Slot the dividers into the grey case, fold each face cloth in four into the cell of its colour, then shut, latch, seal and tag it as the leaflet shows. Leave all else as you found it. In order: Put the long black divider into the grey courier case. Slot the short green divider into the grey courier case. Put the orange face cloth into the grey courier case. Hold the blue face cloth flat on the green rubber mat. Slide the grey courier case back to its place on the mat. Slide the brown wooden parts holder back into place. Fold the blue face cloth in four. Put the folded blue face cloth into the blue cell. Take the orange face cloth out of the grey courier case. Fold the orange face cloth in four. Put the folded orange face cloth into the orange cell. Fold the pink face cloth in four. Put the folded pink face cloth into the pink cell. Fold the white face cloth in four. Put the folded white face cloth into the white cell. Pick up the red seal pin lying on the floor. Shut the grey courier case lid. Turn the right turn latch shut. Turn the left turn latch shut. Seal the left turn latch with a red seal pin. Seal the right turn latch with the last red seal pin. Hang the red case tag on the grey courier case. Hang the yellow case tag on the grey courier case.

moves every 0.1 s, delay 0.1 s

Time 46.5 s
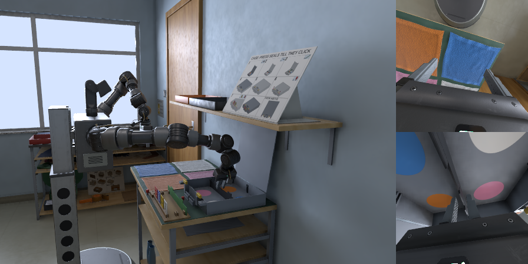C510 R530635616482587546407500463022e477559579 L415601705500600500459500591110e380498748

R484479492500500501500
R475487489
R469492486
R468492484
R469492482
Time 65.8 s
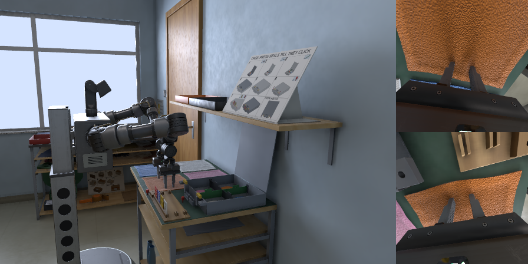C510 R460648640500600500407500464034e476549589 L445648681500600500407500464032e419540723

L500502500500500500497
R501503500500500500497
L501502500500500500497
R500502500500500500497
L500503500500500500497
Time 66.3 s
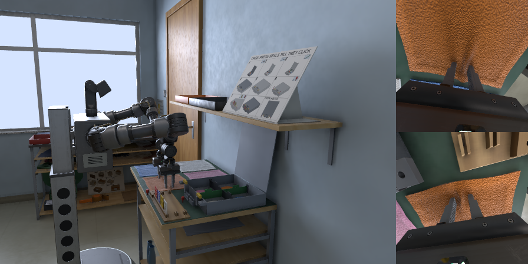C510 R460648640500600500407500464027e476550589 L445648680500600500407500464027e419540723

R501503500500500500497
L500502500500500500497
R501502500500500500497
L501503501500500501497
R501503500500500500497
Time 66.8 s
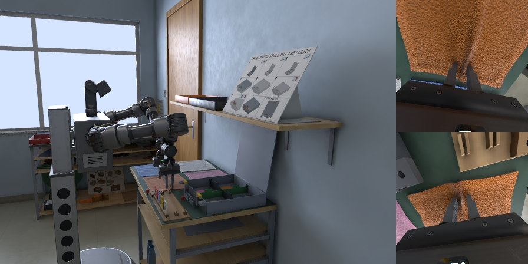C510 R460648640500600500407500464022e476550589 L445648680500600500407500464019e419540723

L500502501500500500497
R501502500500500500497
L501503501500500500497
R500503500499500500497
L500503500500500500497
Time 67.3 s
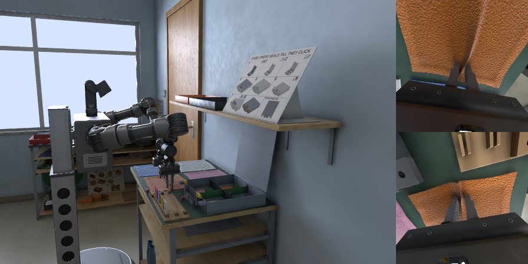C510 R460648640500600500407500464015e476550589 L445648680500600500407500465014e419540723

R501502500500500500497
hold
R501503500500500500497
L501502501
R500503500500500500497
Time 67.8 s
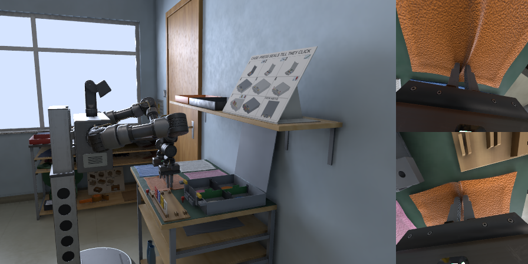C510 R460648640500600500407500464009e476550589 L445648680500600500407500465012e419540723

L501503501500499500497
L500503501500499500509
hold
R500502500 L501502501500500500497
R500502500500500501509 L501502501500500500497
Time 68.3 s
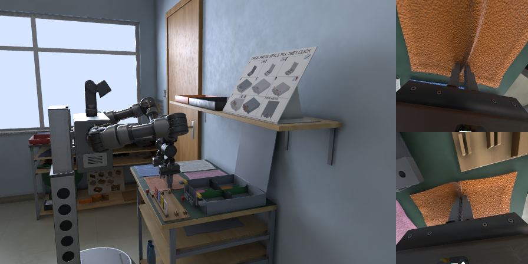C510 R460648640501600500407501464005e476550589 L445648680500600500407500464007e419540723

R500503500 L501503501
L501503501500500500497
hold
hold
L501502501
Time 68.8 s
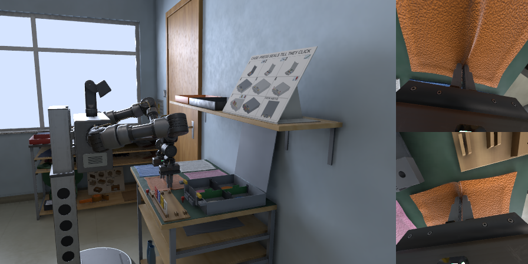C510 R460648640500600500407500464005e476550589 L445648680500600500407500464004e419540723

hold
hold
L501503501500500500509
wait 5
R500501500 L502500501
R501498500 L503498502
R503493501 L504493502
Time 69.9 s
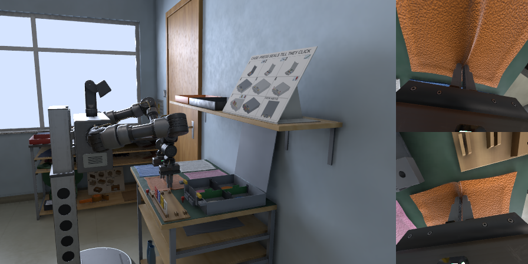C510 R460647640500600500407500464005e476549589 L445647680500600500407500464004e419540724

R504488502 L505488502
R505484502500500499500 L507484503501500499500
R507482503500500498500 L508482504
R510481504500500498500 L510481505501500498500
R511482505501500497500 L511482505502500497500
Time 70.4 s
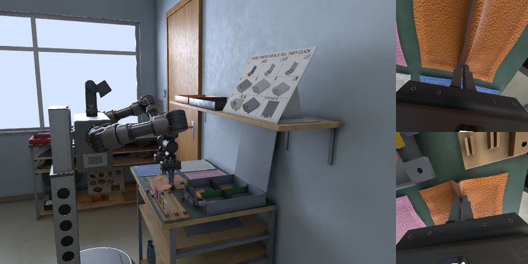C510 R463641641501600500407501464005e475545588 L448641682501600501407501464004e418536724

R512482506502500496500 L512483506502500496500
R512483506502500495500 L513483506502500495500
R514484507502500494500 L514484507502500494500
R515485508503500493500 L516484508503500493500
R516485508503500493500e496487500 L516485509503500493500
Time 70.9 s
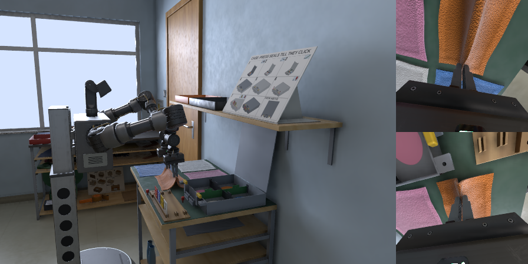C510 R470631645510599503407510464005e473538587 L455631685510599504407511464004e414528723

R517485508503500493500 L516485508503500493500
R516485508503500492500 L516485508503500493500
R516485508503500492500 L516485508504500493500
R516484508503500493500 L516484508503500493500
R516484508503500493500 L516485508503500493500
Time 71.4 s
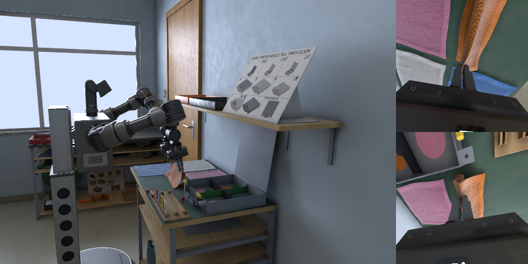C510 R478624649521597508409523465005e472534587 L463624689521597509409523465004e413524722

R514486507503500493500 L514486507503500493500
R511489506502500494500 L511489506502500494500
R508492504 L508492504502500496500
R505495503501500498500 L505495503501500498500
hold
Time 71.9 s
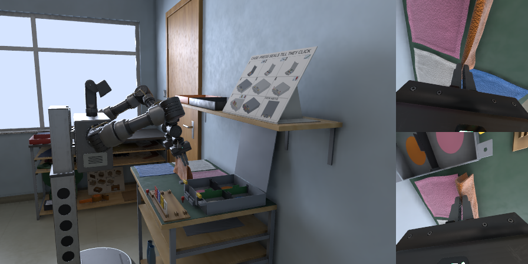C510 R484618652531594512412533466005e470531587 L469618693531594513412533467004e411521721

hold
hold
hold
R500500500
L500500500
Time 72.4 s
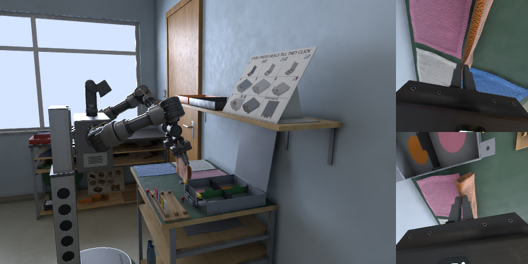C510 R485617652531594513412534466005e470531587 L470617693531594514412534467004e411520721

hold
hold
hold
hold
hold
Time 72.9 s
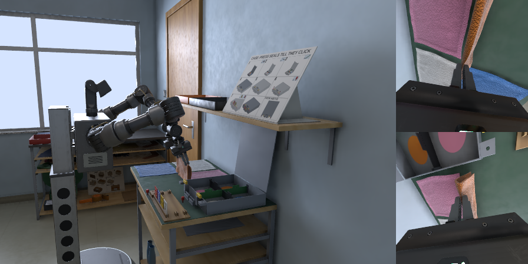C510 R485617652531594513412534466005e470531587 L470617693531594514412534467004e411520721

R498501499 L498501499
R496502498 L496502499
R493504497 L492505497
R490507496 L489507496
R487510495 L486509495
